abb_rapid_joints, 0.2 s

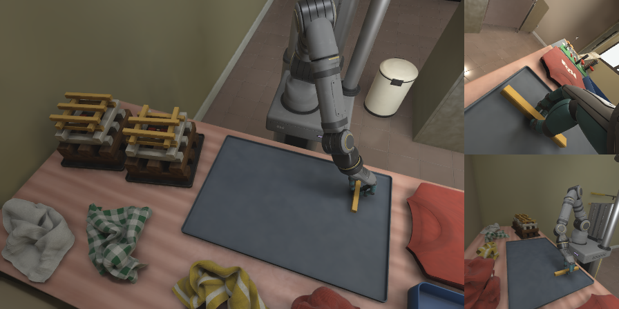R joints 9 24 34 122 45 28 -103, 369 239 19, 0 0 -100, 8 100 0, 11, tips 13 27 104, 19 50 105, 3 51 104. Torso joints 536. Base. Camera 904 56 790, -56 -23 -80, -34 94 -3
MoveAbsJ [8.7,23.7,34.2,121.9,44.8,28.3,-102.6], vmax, fine, tool0;
g_MoveTo 10.6;
Set_thumb [12.7,27.2,103.8];
Set_index [18.8,49.6,105.0];
Set_middle [3.4,51.2,104.5];
Set_torso [536.2];
Set_base [0.0,0.0,0.0];

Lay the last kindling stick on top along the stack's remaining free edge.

g_MoveTo 0.0;
Set_thumb [16.7,58.2,88.8];
Set_index [16.8,27.6,95.0];
Set_middle [4.4,40.2,100.5];
Set_base [-0.1,-0.1,0.0];
